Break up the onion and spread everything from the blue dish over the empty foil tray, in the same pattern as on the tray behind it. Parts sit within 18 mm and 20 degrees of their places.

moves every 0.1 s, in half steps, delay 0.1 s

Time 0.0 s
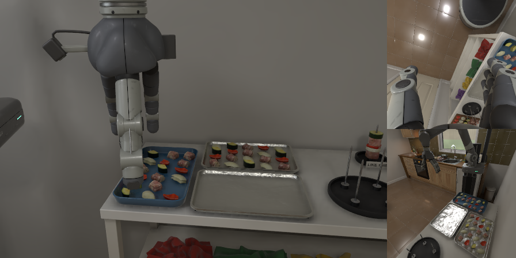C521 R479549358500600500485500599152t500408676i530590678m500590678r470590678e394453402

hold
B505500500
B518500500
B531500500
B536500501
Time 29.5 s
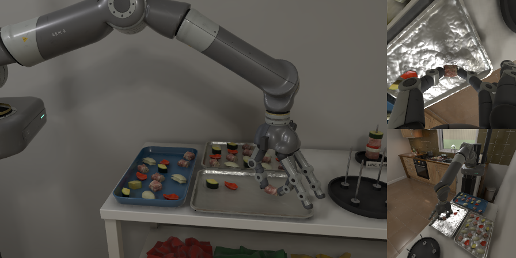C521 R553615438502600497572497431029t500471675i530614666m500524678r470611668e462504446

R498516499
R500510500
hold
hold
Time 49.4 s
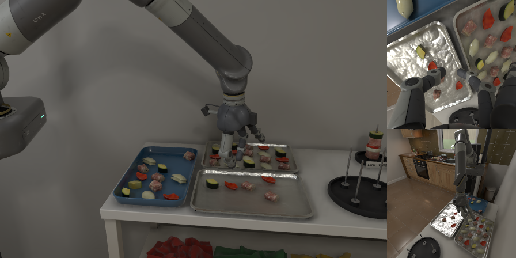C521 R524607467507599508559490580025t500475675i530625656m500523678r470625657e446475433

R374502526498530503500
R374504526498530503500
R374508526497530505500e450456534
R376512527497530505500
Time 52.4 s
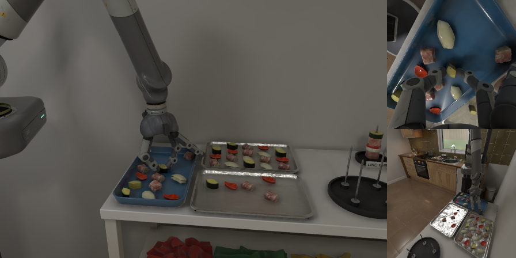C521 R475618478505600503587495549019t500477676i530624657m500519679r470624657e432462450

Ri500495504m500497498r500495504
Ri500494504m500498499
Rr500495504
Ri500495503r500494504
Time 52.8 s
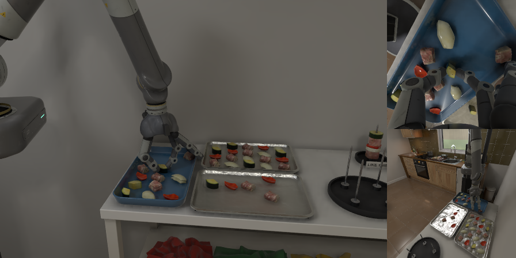C521 R475618478505600502587495549019t500477675i530617663m500519678r470619662e433463450

R500498500
R500488500
R500478500
R500468500
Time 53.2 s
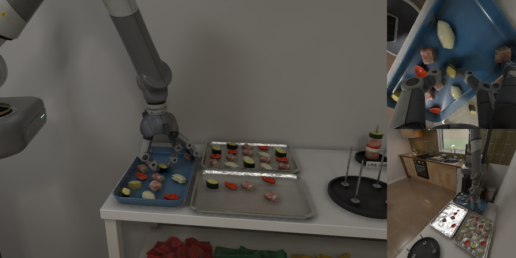C521 R475617478505600502587495549019t500477675i530613665m500519678r470613666e431461449

R504462498
R523468492500498500500
R546478488500496500500
R584484479502492501500
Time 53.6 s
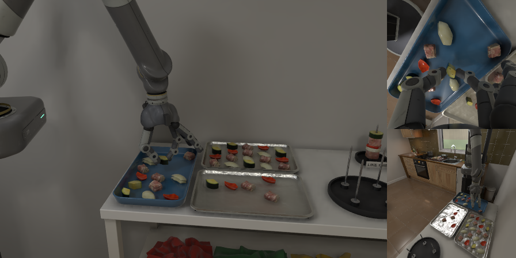C521 R478610477505600503586494550019t500477675i530613665m500519678r470613666e429459445

R614488471502490501500
R625494468500488500500
R627498467501488498500
R626504469501488498500
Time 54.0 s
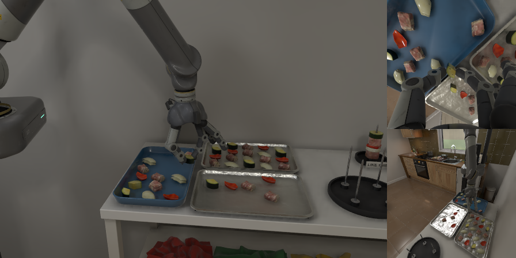C521 R503607471504600503582495557019t500477675i530613665m500519678r470613666e440468438

R620510468501488498500
R589516478500492496500
R554518487500496496500
R523520497
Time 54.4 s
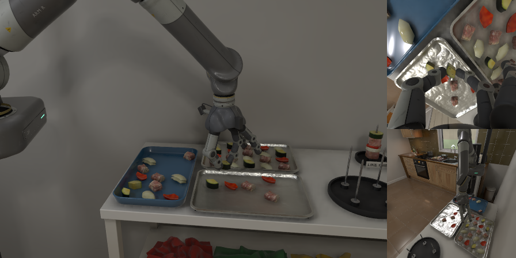C521 R526610464504600504577494563019t500477675i530613665m500519678r470613666e450480435

R505526499
R500528500
R499524502
R499516502
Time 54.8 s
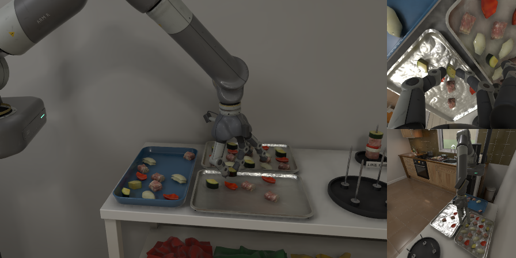C521 R527616464505600505577493563019t500477675i530613665m500519678r470613666e453484435

R498512499
hold
hold
hold
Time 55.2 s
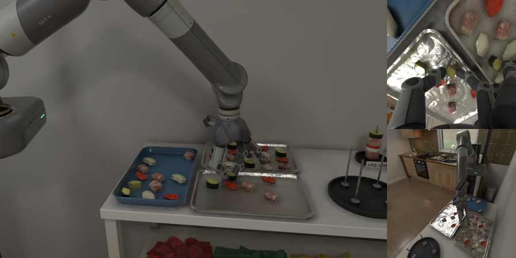C521 R527618464505600505577493563019t500477675i530613665m500519678r470613666e453484435

R500500500
Rm500498500
Rt500501500m500499500
R500498500t500499500m500501500
Rt500497500m500502500
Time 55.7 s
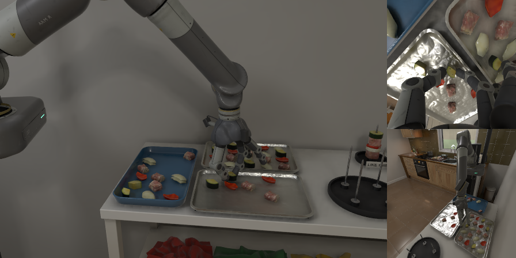C521 R527618464505600505577493563019t500477675i530613665m500519678r470613666e453484435

Rt500497500m500503500
hold
Rt500499500i500505497m500503500r500505496
R500498500t500499500i500508495m500504500r500508494
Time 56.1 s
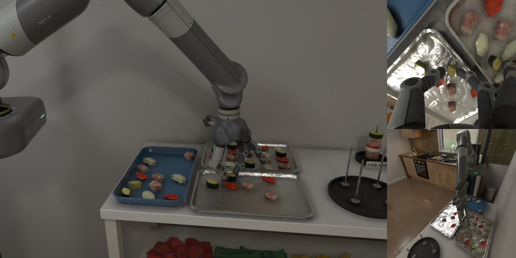C521 R527618464505600505577493563025t500474676i530613665m500522678r470613666e453484435

R500488500t500499500i500508494r500508494
R500476500i500506495r500506495
R500468500t500499500r500504497
R496464500r500503497
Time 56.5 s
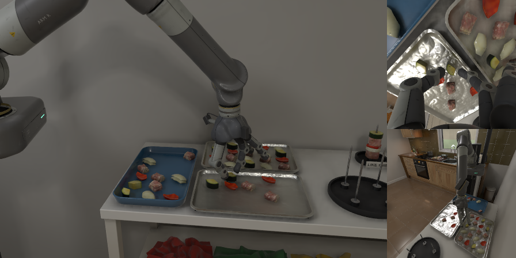C521 R527614464505600505577493563029t500473676i530621661m500525678r470622659e451482435

R477470500500498500500i500505496
R451480501500496500500r500501499
R416486502500494500500i500503497
R385488503500492500500i500501499
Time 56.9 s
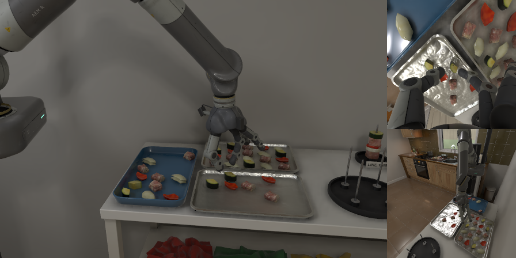C521 R520608464506600505576492565030t500473676i530624657m500526678r470624657e444473434

R369492503500492500500e437438489
R367496502502492501500e438444492
R370500501502490501500e440450500
R370504501499490502500
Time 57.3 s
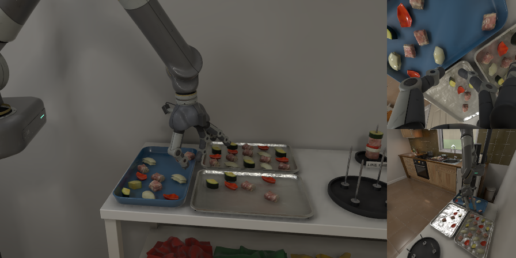C521 R491607465507600506571491570030t500473676i530625657m500526678r470625657e430459434

R369510503499492502500
R376512502501492503500
R407514501501494503500
R444514500
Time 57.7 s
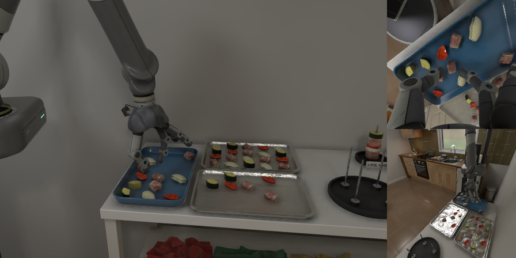C521 R464609466506600506566491574030t500473676i530625657m500526678r470625657e420453437

R477510500
hold
hold
R500500500
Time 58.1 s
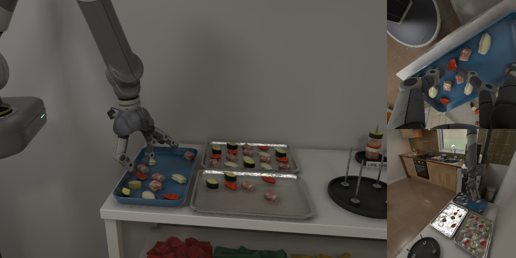C521 R459611466506600506566491574030t500473676i530625657m500526678r470625657e419452438

R500502500500498500500
R500514500
R500526500
R502528501
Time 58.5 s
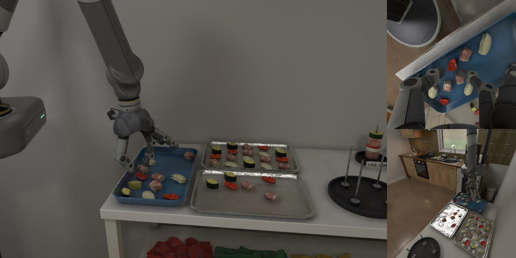C521 R459613466505600506566492575030t500473676i530625657m500526678r470625657e422454439

R500524500
R500518500
R500514500
R500508500
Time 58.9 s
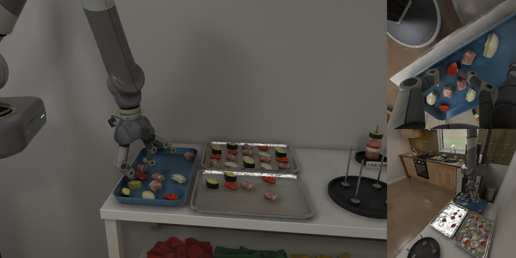C521 R459618466505600506566492575030t500473676i530625657m500526678r470625657e426457441

hold
hold
Rt500504500m500495500
hold
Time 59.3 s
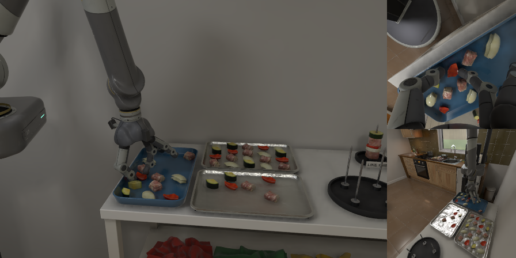C521 R459618466506600506565492575030t500473676i530625657m500526678r470625657e426457442

Rt500504500m500495500
Rt500504501m500494500
Rt500504501m500494500
Rt500499500m500499499
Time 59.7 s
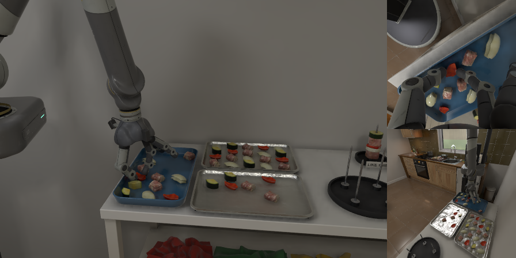C521 R459618466506600506566492575020t500477676i530625657m500520679r470625657e426457442

Rt500502499i500497503m500495498r500497503
Ri500494505m500496498r500495504
Rt500504499i500494505m500495499r500494505
Ri500495504r500493506
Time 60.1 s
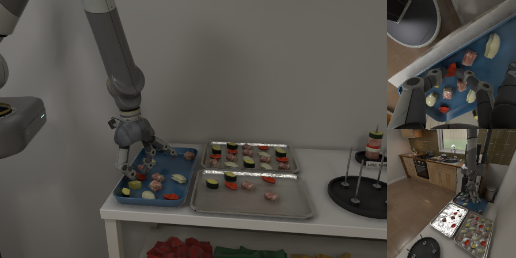C521 R459618466506600506566492575016t500478676i530621660m500517677r470621660e426457442

Ri500494504r500494504
Ri500494505m500496499r500494505
Ri500494504m500495498r500494504
R500494500i500495503
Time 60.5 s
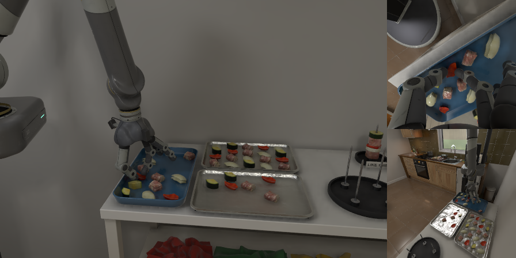C521 R459618466506600506566492575015t500479676i530615665m500517678r470614665e426457442

R500484500i500498501
R500474500i500499501
R500464500
R510464494
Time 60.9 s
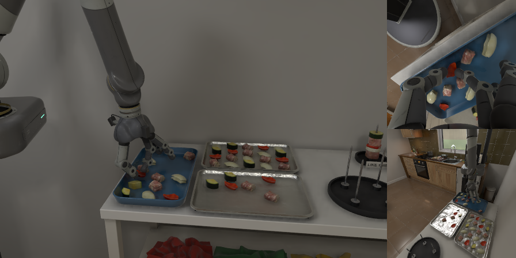C521 R459614466506600506566492575015t500479676i530611667m500517678r470611668e421454439

R526474487502496501500
R551484476502488501500
R578488464500482500500
R594490457500478500500
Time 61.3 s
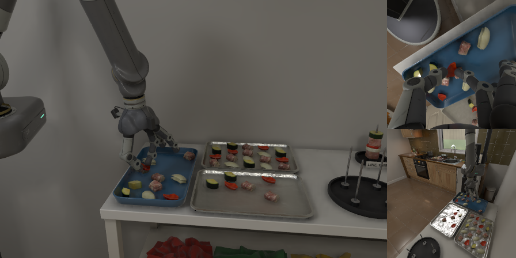C521 R467608462505600507561491579015t500479676i530611668m500517678r470610668e422454431

R598494455503478499500
R598496455501478498500
R598500455501478498500
R598504455501478498500
